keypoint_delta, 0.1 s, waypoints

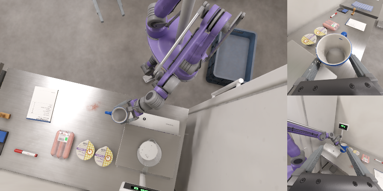R -127 683 463, 34 24 -91, -93 -3 -35, 80. L -121 960 77, -73 65 -22, -39 -13 91, 77. Camera 1141, 0 98 18, 100 0 0

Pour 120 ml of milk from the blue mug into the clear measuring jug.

R500500500 L465540541525524509492500516
